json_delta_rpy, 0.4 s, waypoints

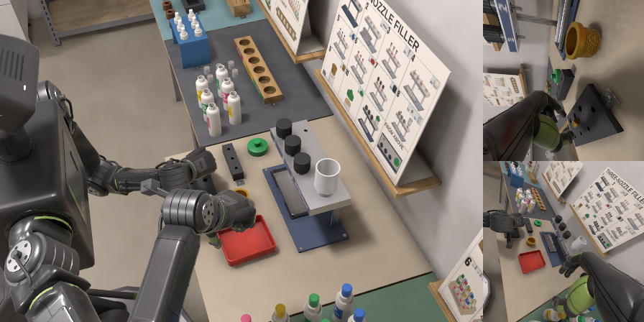R 371 -201 316, -1 0 -100, 76 65 -1, 45, tips 15 17 124, 24 77 125, 7 77 125, -10 40 65, -21 39 59. L 371 220 49, -17 69 -70, -97 -22 1, 16, tips 15 -25 125, 16 -69 125, 6 -43 74, -10 -40 66, -21 -39 59. Base. Camera 284 -775 1151, 15 66 -74, 96 -27 -5

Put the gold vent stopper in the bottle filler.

{"right": {"position": {"x": 0.3, "y": 0.7, "z": 0.0}, "rotation": {"roll": -0.1, "pitch": 0.0, "yaw": 0.0}, "thumb": {"thumb_x": -0.8, "thumb_y": -0.3, "thumb_z": 0.0}, "index": {"index_x": 0.2, "index_y": 0.0, "index_z": 0.0}, "middle": {"middle_x": 0.1, "middle_y": 0.6, "middle_z": 0.0}, "ring": {"ring_x": 0.0, "ring_y": 0.0, "ring_z": 0.1}, "little": {"little_x": 0.4, "little_y": 0.2, "little_z": -0.5}}, "left": {"position": {"x": -1.6, "y": 1.2, "z": -20.6}, "rotation": {"roll": 0.0, "pitch": -0.1, "yaw": -2.9}, "grip": 0.16, "thumb": {"thumb_x": 0.3, "thumb_y": -0.4, "thumb_z": 0.0}, "index": {"index_x": -0.1, "index_y": 0.3, "index_z": -0.1}, "middle": {"middle_x": -0.1, "middle_y": -0.1, "middle_z": 0.2}, "ring": {"ring_x": 0.0, "ring_y": 0.0, "ring_z": 0.1}, "little": {"little_x": 0.4, "little_y": -0.3, "little_z": -0.2}}, "base": {"forward": 0.6, "left": 0.0, "turn_left": 0.0}}
